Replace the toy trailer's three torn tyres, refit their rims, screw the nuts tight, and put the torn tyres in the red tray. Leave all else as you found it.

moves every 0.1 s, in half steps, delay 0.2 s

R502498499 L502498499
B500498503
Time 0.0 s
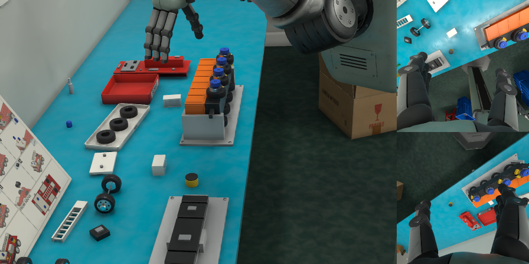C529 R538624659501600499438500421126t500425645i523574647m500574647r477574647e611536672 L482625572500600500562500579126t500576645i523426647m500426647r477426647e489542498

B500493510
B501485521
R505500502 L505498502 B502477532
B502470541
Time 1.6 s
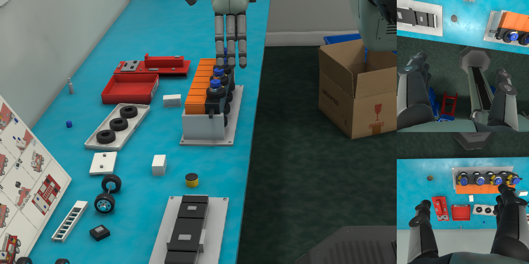C529 R508624663501600500498500400126t500425645i523574647m500574647r477574647e558536717 L515625559501600500502500600126t500576645i523426647m500426647r477426647e565542505

B504458559
B503463551
B503469543
B502477533
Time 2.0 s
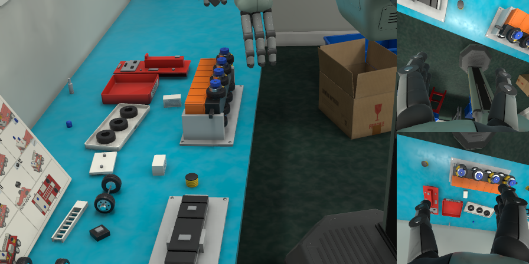C529 R499624661501600500516500401126t500425645i523574647m500574647r477574647e539536723 L525625560501600500484500599126t500576645i523426647m500426647r477426647e585542516

B501484523
B500491513
hold
hold
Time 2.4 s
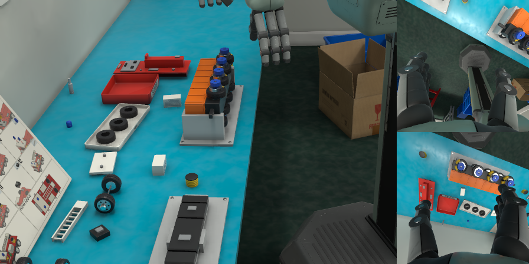C529 R496624659501600500524500403126t500425645i523574647m500574647r477574647e531536725 L529625561501600500476500597126t500576645i523426647m500426647r477426647e592542521

hold
hold
hold
hold
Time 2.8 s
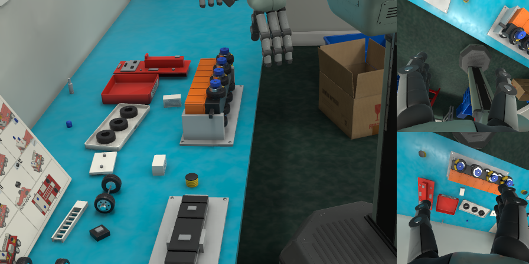C529 R496624659501600500524500403126t500425645i523574647m500574647r477574647e531536725 L530625560501600500476500597126t500576645i523426647m500426647r477426647e592542521

hold
hold
R508512503500490500500t500501500i500499500m500499500r500499500
R514528507500478500500t500505500i500495500m500495500r500495500
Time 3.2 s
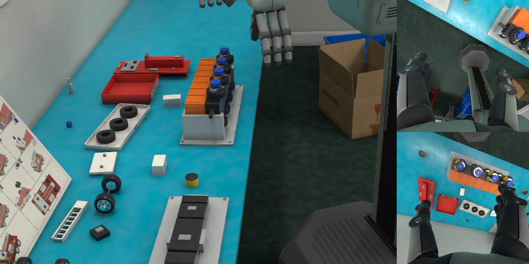C529 R496624659501600500524500403126t500425645i523574647m500574647r477574647e531536725 L530625560501600500476500597126t500576645i523426647m500426647r477426647e592542521

R523548511500460500500t500508500i500492500m500492500r500492500
R531564514500446500500t500510500i500490500m500490500r500490500
R536576516500434500500t500510500i500490500m500490500r500490500e472538520
R535578517499432503500t500508500i500490500m500490500r500490500e470542521
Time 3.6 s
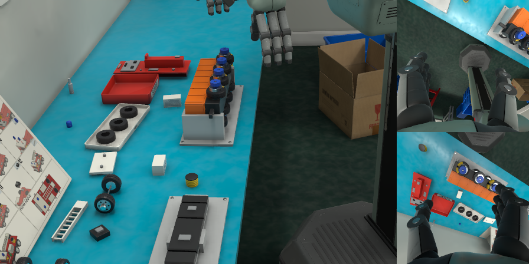C529 R500634661501600501550500413116t500432645i523565647m500565647r477565647e529540727 L530625560501600500476500597126t500576645i523426647m500426647r477426647e592542521

R534572515498438501500t500507499i500489499m500489499r500489499
R531560514500448500500t500506499i500489499m500489499r500489499
R523548511500458500500t500506500i500489500m500489500r500489500e478530506
R517536507500470500500t500507499i500489500m500489500r500489500e477534509
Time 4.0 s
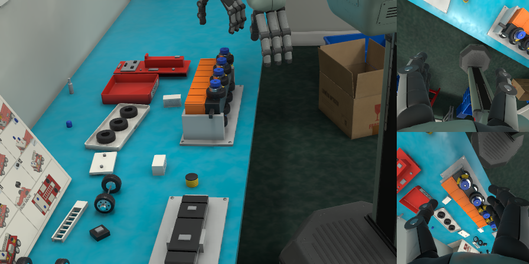C529 R507650664500600500584500445094t500441645i523552646m500552646r477552646e523547730 L529625560501600500476500597126t500576645i523426647m500426647r477426647e592542521

R509522505498482501500t500508499i500489500m500489500r500489500e485526505
R505512502498490501500t500509500i500489500m500489500r500489500e491514500
R503506501500496500500t500510500i500488500m500488500r500488500
Rt500510500i500488500m500488500r500488500
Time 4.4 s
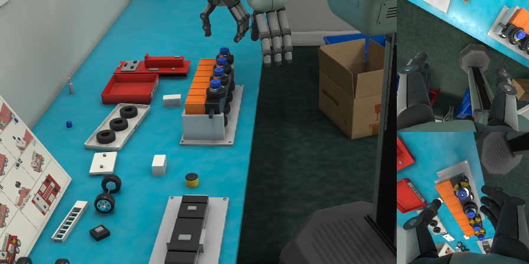C529 R509656665500600500592500460073t500449645i523540646m500540646r477540646e520552732 L529625560501600500476500597126t500576645i523426647m500426647r477426647e592542521

Rt500510500i500489500m500489500r500489500
Rt500510500i500495500m500495500r500495500
Rt500511500i500495500m500495500r500495500
Rt500512500
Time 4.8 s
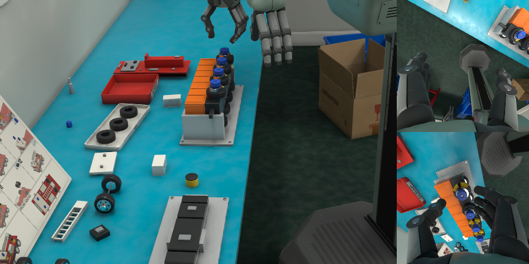C529 R509656665500600500592500460051t500459645i523528647m500528647r477528647e520553732 L530625560501600500476500597126t500576645i523426647m500426647r477426647e592542521

Rt500505500i500499500m500499500r500499500
Rt500509498i500494499m500494499r500494499
Rt500501500i500499500m500499500r500499500
Rt500504500
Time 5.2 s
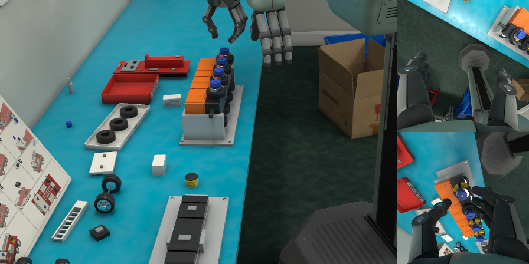C529 R509656665500600500592500460039t500469645i523525646m500525646r477525646e520553732 L530625560501600500476500597126t500576645i523426647m500426647r477426647e592542521

Rt500507499i500498500m500498500r500498500
Rt500517495i500492498m500492498r500492498
Rt500501500i500502500m500502500r500502500
hold
hold
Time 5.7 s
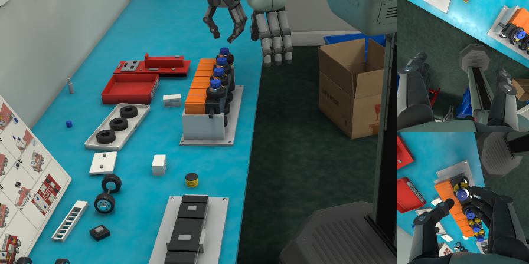C529 R509656665500600500592500460023t500479643i523520645m500520645r477520645e520553732 L530625560501600500476500597126t500576645i523426647m500426647r477426647e592542521

hold
hold
hold
hold
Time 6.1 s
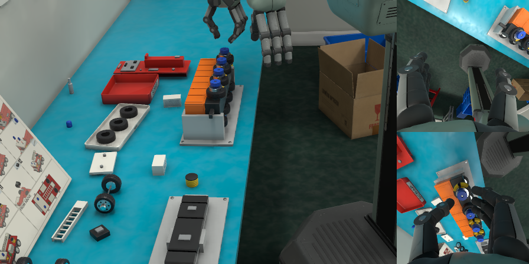C529 R510656665500600500592500460034t500473644i523525646m500525646r477525646e520553732 L530625560501600500476500597126t500576645i523426647m500426647r477426647e592542521

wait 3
R503498501
hold
R504498503
hold
R503498501
hold
R500500500
R498510501
R495524503
R495534503
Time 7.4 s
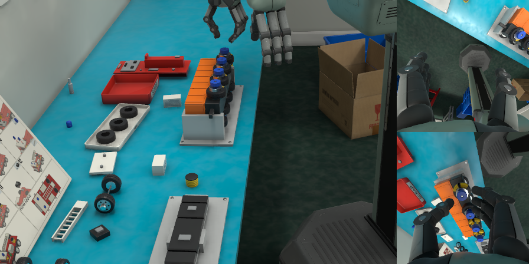C529 R509657665500600500592500460034t500473644i523525646m500525646r477525646e519553732 L530625560501600500476500597126t500576645i523426647m500426647r477426647e592542521

R498536501t500501500i500499500m500499500r500499500
R503530501t500504500i500496500m500496500r500496500
R503520501t500508500i500492500m500492500r500492500e486522498
R503510501t500510500i500490500m500490500r500490500e488522503
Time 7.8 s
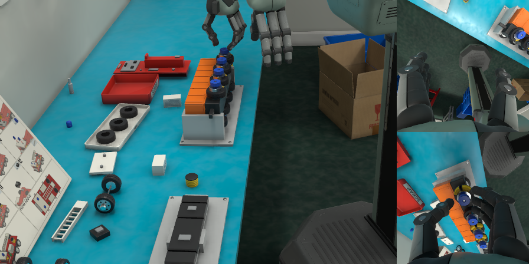C529 R508664665500600500592500460033t500474644i523525646m500525646r477525646e516557730 L529625560501600500476500597126t500576645i523426647m500426647r477426647e592542521

Rt500508498i500496499m500496499r500496499e493518503
Rt500518492i500493497m500491497r500493497
Rt500528484i500487494m500484493r500487494
Rt500529482i500486494m500481492r500486494
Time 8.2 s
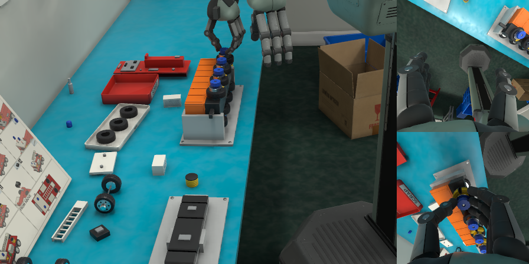C529 R509666665500600500592500460021t500481644i523516646m500520647r477516646e515561731 L530625560501600500476500597126t500576645i523426647m500426647r477426647e592542521

Rt500528484i500488495m500477491r500484494
Ri500493498m500475491r500483494
Rt500527484m500474490r500482493
Rm500473490
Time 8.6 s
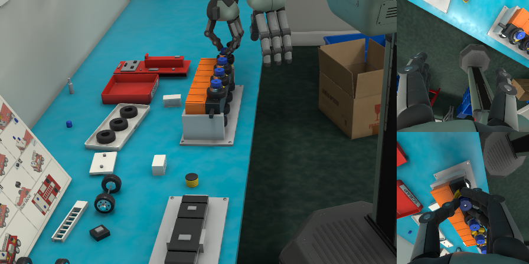C529 R509666665501600500592499460017t500487642i523502640m500521646r477515645e515561731 L529625560501600500476500597126t500576645i523426647m500426647r477426647e592542521

R500498500501492502500t500526485m500474490
R497498499501466502500t500526486r500483493
R497496499501444502500t500525487i500501501r500483494
R497498499501436502500t500522489i500502501m500476491r500485494
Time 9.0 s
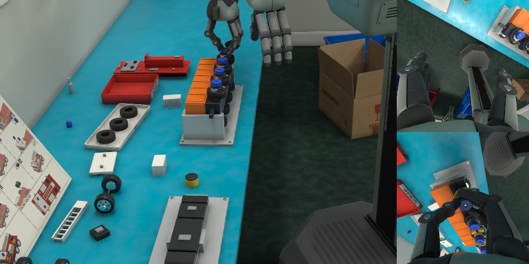C529 R508666665500600500594499466017t500487642i523500639m500521647r477515645e514561731 L530625560501600500476500597126t500576645i523426647m500426647r477426647e592542521

R497498499501434502500t500523488m500475491r500484494e501492493
R499498498501434502500t500520491i500503502m500477492r500486495
R499498498500434500500t500515493i500505502m500481493r500489496
R499498498500432500500t500512495i500506503m500482494r500491497
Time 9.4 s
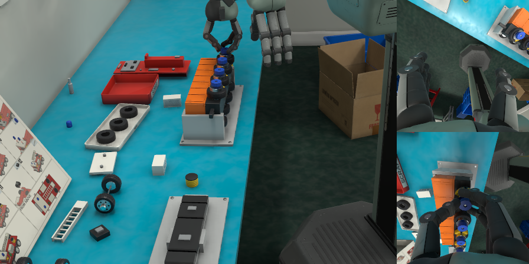C529 R507666665500600500599500513017t500486642i523501640m500521647r477515645e515560730 L530625560501600500476500597126t500576645i523426647m500426647r477426647e592542521

R499498498501432502500m500483495e500490491
R501498497501434502500t500512495r500492497
R503500496500434500500m500485495
R503500496500434500500i500501500e492516502
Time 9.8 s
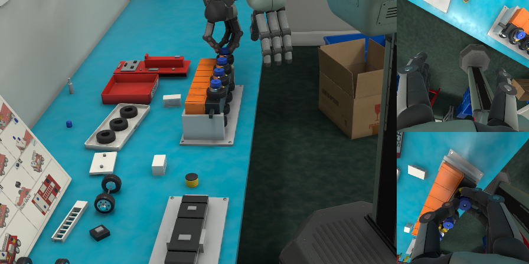C529 R507666664500600500580500560018t500485644i523507643m500520647r477514645e515558729 L529625560501600500476500597126t500576645i523426647m500426647r477426647e592541521

R501500497500434500500
R501500497500434500500t500515493i500499499m500484494r500491496
R504500498500434500500t500517492i500498499m500482493r500490496
R505498497500434500500t500519491i500497499r500489496
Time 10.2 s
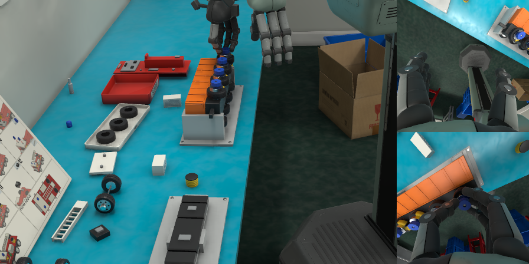C529 R506666663501600500542500591018t500484644i523508643m500520647r477514645e514560729 L530625560501600500476500597126t500576645i523426647m500426647r477426647e592542521

R505498497501434502500m500481493
R504500498501432502500e500492491
R504500500500434500500m500482493
R504498500500434500500
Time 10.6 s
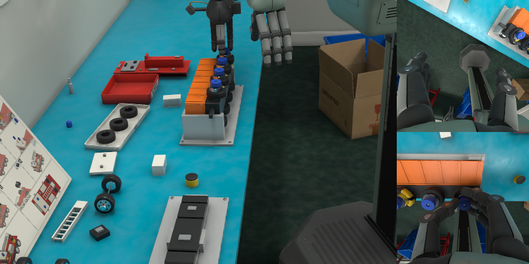C529 R507666662500600501493499600017t500485644i523505642m500520647r477514645e514559727 L530625560501600500476500597126t500576645i523426647m500426647r477426647e592542521

R506500499500434500500e500492496
R507500501500434500500t500518491i500501500r500490496
R507498501500434500500
R507500501500434500500e494516505
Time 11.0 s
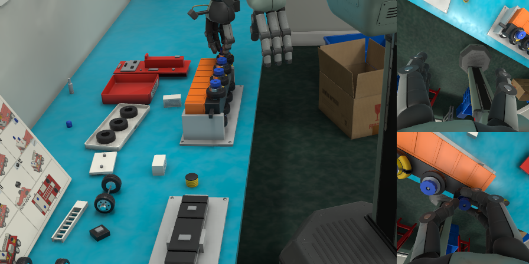C529 R507666662500600500446500584017t500485644i523505642m500520647r477514645e514557726 L529625560501600500476500597126t500576645i523426647m500426647r477426647e592541521

R507500501500434500500
R506498504500434500500
R506500504500434500500
R506500504500434500500
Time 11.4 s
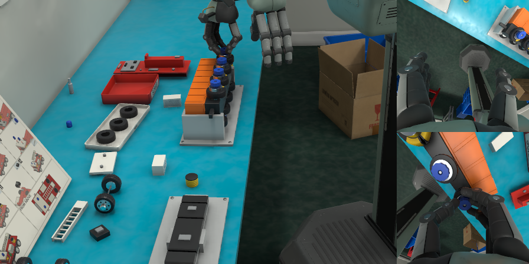C529 R508666661500600500412500547017t500485643i523506642m500520647r477514645e514558726 L530625560501600500476500597126t500576645i523426647m500426647r477426647e592542521

R504498505500442500500t500512495i500499500m500487496r500493497
R504500503500468500500t500503499i500499500m500497499r500498499
R503500505500490500500t500499500i500501500m500501500r500501500
R501500511
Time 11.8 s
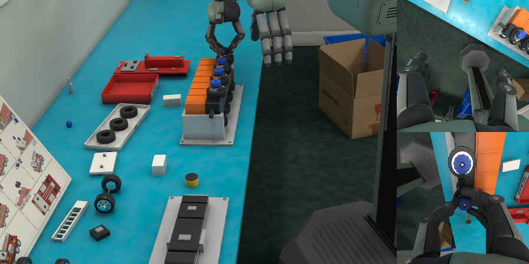C529 R509666661500600500400500505018t500484643i523505642m500520647r477514645e514558727 L530625560501600500476500597126t500576645i523426647m500426647r477426647e592542521

R500500513500514500500t500499500i500502500r500501500
R499498512500556500500i500502500m500500499e501502506
R499498507500594500500t500497499i500504500m500502499r500504500e498504501
R499498503500610500500t500494500i500512503m500505500r500507501
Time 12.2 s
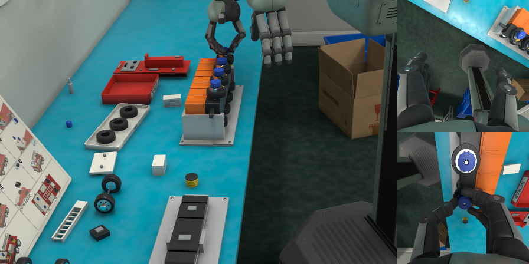C529 R509666663500600500401500512024t500482644i523507642m500523647r477515645e514558728 L530626560501600500476500597126t500576645i523426647m500426647r477426647e592542521

R499500498498610501500t500492500i500514503r500507501
R499500498498608501500t500492501i500512503m500502500e496508500
R500498500499608498500t500496501i500508502m500499500r500503501
R500498500499610498500t500499501m500497500
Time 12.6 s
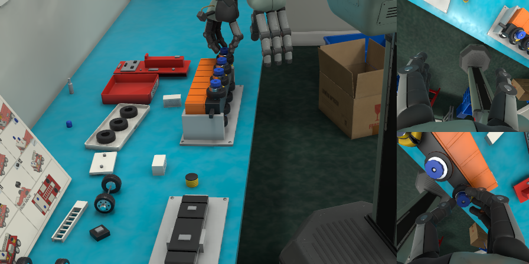C529 R509666663500600500439500580034t500476644i523518645m500527647r477522646e514560729 L530625560501600500476500597126t500576645i523426647m500426647r477426647e592542521

R502498499500610500500i500503501m500498500e495510503
R501498502500610500500t500501500r500501500
R501498502500610500500e498504501
R501500502500610500500
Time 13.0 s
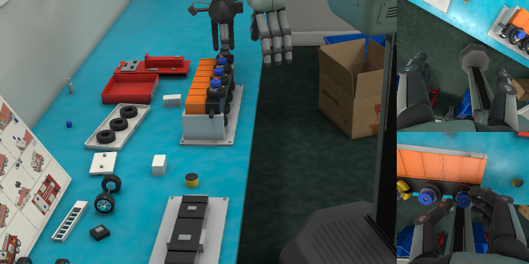C529 R508666663500600500518500598034t500473645i523524646m500525647r477524647e513563730 L530625560501600500476500597126t500576645i523426647m500426647r477426647e592542521

R501500502500610500500
R501500502498610501500
R501498502498610501500e498506501
R503498501500610500500
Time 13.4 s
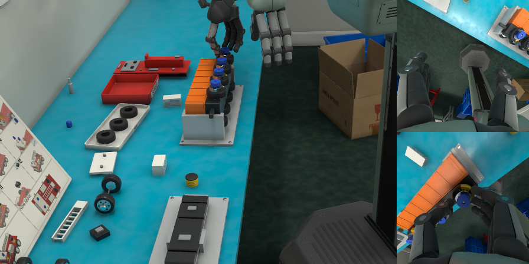C529 R508666663500600500584500554034t500473645i523524646m500525647r477524647e512565731 L530625560501600500476500597126t500576645i523426647m500426647r477426647e592542521

R503498501500608500500
R504500503500608500500e497510504
R502500504499610498500
R502498504499610498500e499506503
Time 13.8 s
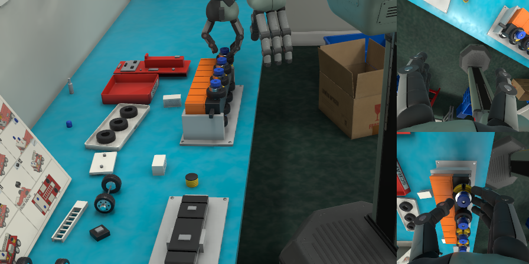C529 R508666663500600500597500474034t500474645i523524646m500525647r477524647e512566731 L530625560501600500476500597126t500576645i523426647m500426647r477426647e592542521

R504498503500610500500
R504498500500610500500
R504498500498610501500e498508501
R503500501498610501500
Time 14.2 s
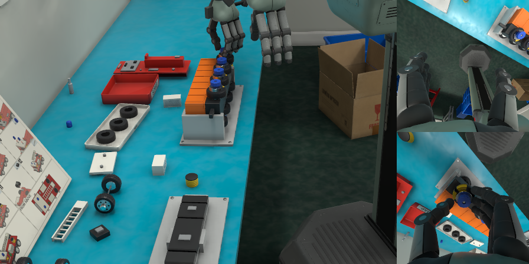C529 R508666664500600500546500411034t500474645i523524646m500525647r477524647e511568732 L530625560501600500476500597126t500576645i523426647m500426647r477426647e592542521

R503498501500610500500e497502499
R503498501500608500500e503484492
R504498500500610500500t500502500i500498500m500497500r500497500e503482492
R504500498497610499500t500505500i500495500m500495500r500495500
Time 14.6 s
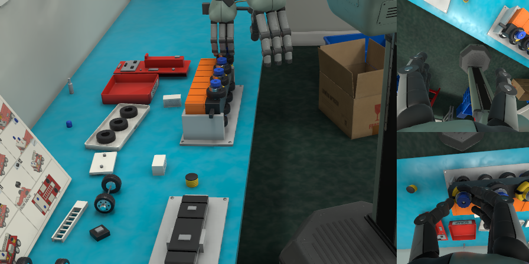C529 R508666664500600500466500406034t500474645i523524646m500525647r477524647e512567732 L530625560501600500476500597126t500576645i523426647m500426647r477426647e592542521

R502500499498598501500m500495500r500495500
R501500502500554500500t500505500i500495500m500495500r500495500e499502498
R503498501t500505500i500496500m500499500r500496500
R503498501500502500500t500504499i500498500m500497499r500498499
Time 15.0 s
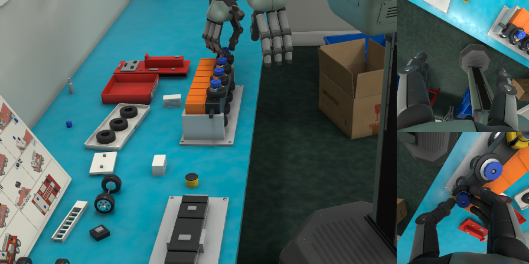C529 R509666664500600500412500453027t500477645i523520646m500522647r477520647e511568732 L530625560501600500476500597126t500576645i523426647m500426647r477426647e592542521

Rt500513495i500494498m500492497r500494497
R503498501t500521490i500490496m500486495r500490496
R503498501500486500500t500518492i500492497m500488496r500492497
R501498502500444500500t500515494m500486496r500495499
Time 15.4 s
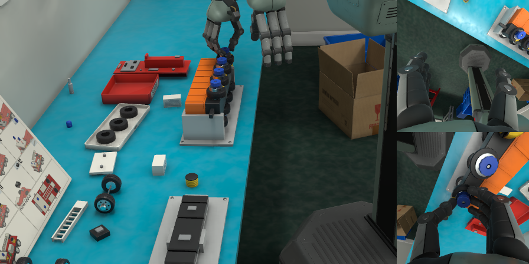C529 R509666664500600500410500456022t500481644i523515646m500521647r477515645e511567732 L530625560501600500476500597126t500576645i523426647m500426647r477426647e592542521

R500496500500408500500t500511496i500499500e501492497
R500496500500392500500t500510497i500501501r500500501
R500496500501390502500i500501501
R500498500501390502500t500510497r500501501e503492496
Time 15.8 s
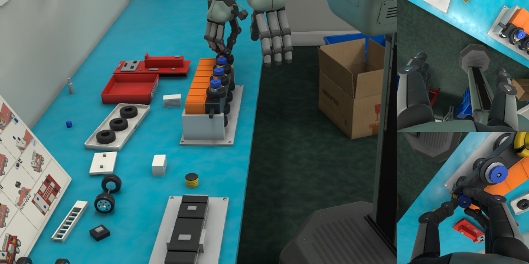C529 R509666664500600500441500419021t500483644i523509643m500522647r477509643e512566732 L530625560501600500476500597126t500576645i523426647m500426647r477426647e592541521

R500498500500388500500t500509497m500489498
R500498500502390499500t500507498i500502501m500490498r500502501e502490495
R502498499503392501500t500506498m500491498r500502501
R502498499501390502500t500504499i500503501m500491498r500503501
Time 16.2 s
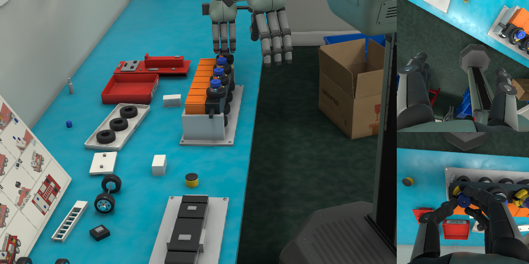C529 R508666664500600499519499402022t500482644i523510644m500522647r477509644e513565732 L530625560501600500476500597126t500576645i523426647m500426647r477426647e592542521

R502498499500390500500t500503499i500503501m500492498r500503501e504488494
R502498499502390499500t500502499i500503501m500493498r500503501
R502498499503390501500t500502499m500494498
R502498499501390502500
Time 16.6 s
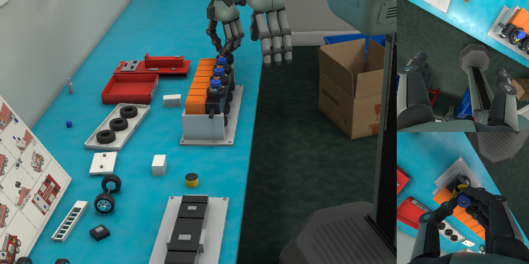C529 R508666664500600500585500448023t500481645i523513645m500521647r477512645e513562730 L529625560501600500476500597126t500576645i523426647m500426647r477426647e592541521

R503498501500390500500t500504499m500493498e503490496
R503498501500390500500t500506498i500499500m500492498r500499500
R502498499500390500500t500507498
R502498499501390502500e503490492
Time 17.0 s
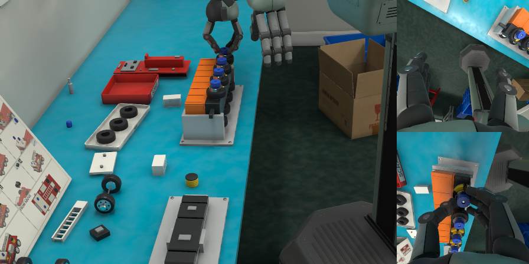C529 R508666663500600500596500528023t500480645i523514646m500521647r477514646e514561730 L530625560501600500476500597126t500576645i523426647m500426647r477426647e592541521

R503498501501390502500
R504498500500390500500t500505498m500493498e503488492
R504498500500390500500t500504499i500501500r500501500
R504498503500390500500t500503499m500494498
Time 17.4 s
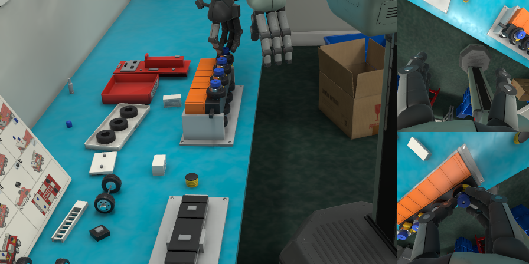C529 R508666663500600500544500590022t500481645i523514646m500521647r477513646e514559728 L530625560501600500476500597126t500576645i523426647m500426647r477426647e592541521

R504498503501392502500
R504498503501390502500e496510502
R505498502500390500500t500505498m500493498
R504498503500390500500t500506498i500499500
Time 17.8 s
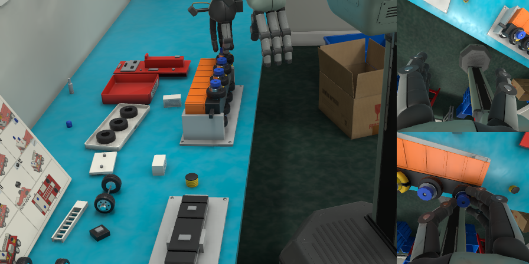C529 R508666663500600500464500593023t500480645i523514646m500521647r477514646e514558728 L530625560501600500476500597126t500576645i523426647m500426647r477426647e592541521

R504498503500390500500r500499500
R504498503503390501500t500506498m500492498e503488492
R503498501501402502500t500504499m500495499
R501498502500446500500t500501500m500499500r500501500
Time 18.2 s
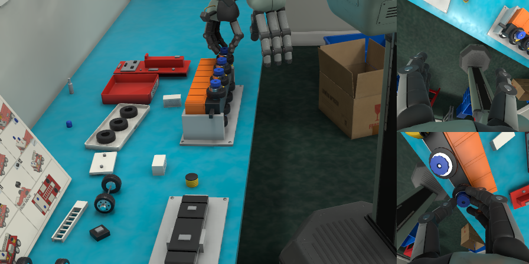C529 R509666663500600500407500536023t500480645i523514646m500521647r477513646e515558728 L530625560501600500476500597126t500576645i523426647m500426647r477426647e592542521

R501498502500496500500t500499500i500501500m500500499
R501498502500552500500t500499500i500502500r500502500e497502499
R502500499500592500500t500499500m500501500r500502500
R502500499500608500500t500498500i500503500m500501500r500502500e494510501
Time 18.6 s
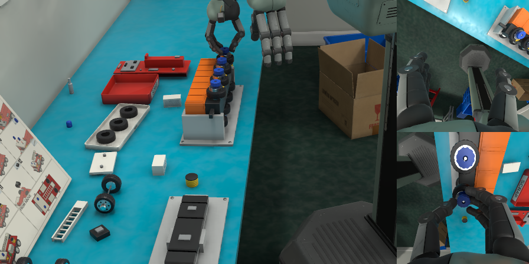C529 R509666663500600500401500511025t500480645i523514646m500522647r477514646e515557728 L530625560501600500476500597126t500576645i523426647m500426647r477426647e592542521

R502498499498610501500t500496500i500505500m500504500r500504500
R500498500498610501500t500494500i500508501m500505500r500508501e497508504
R501500502499610498500t500496500m500503500r500508501
R500498500500610500500i500505500m500500499
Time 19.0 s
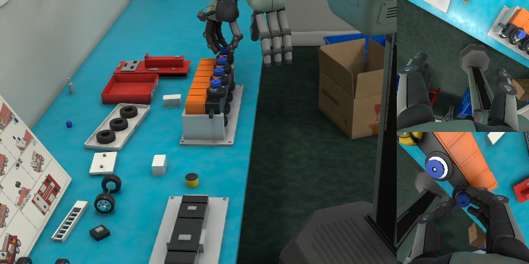C529 R509666663500600500439500579029t500477645i523518646m500524647r477517646e514559729 L530626560501600500476500597126t500576645i523426647m500426647r477426647e592542521

R500498500500610500500i500503500e496508502
R500500500498608501500r500502500
R501498502498610501500
R501498502500610500500e496506500
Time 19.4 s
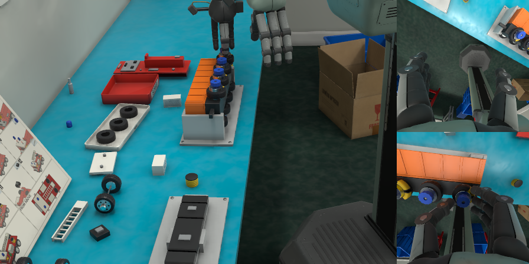C529 R508666663500600500517500598033t500474645i523524646m500525646r477523647e513562730 L530626560501600500476500597126t500576645i523426647m500426647r477426647e592542521

R501500502500610500500
R503500501500610500500
R504498503500608500500e496510506
R502498504498610501500
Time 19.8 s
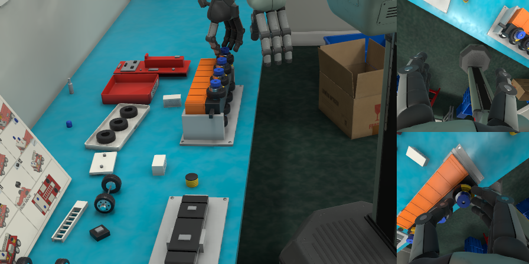C529 R508666663500600500584500554033t500474645i523524646m500525646r477524647e512564730 L530625560501600500476500597126t500576645i523426647m500426647r477426647e592542521

R501498502498610501500e499506503
R501500502499608498500
R503498501499610498500
R504498503500608500500e496506502
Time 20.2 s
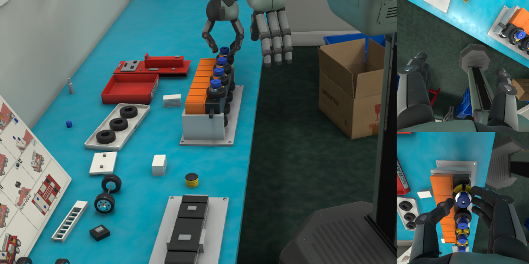C529 R508666664500600500597500475033t500474645i523524646m500525646r477524647e512566731 L530625560501600500476500597126t500576645i523426647m500426647r477426647e592542521

R504500503500610500500
R503500501500610500500e496506502
R503498501498610501500
R505498502500610500500e498506501
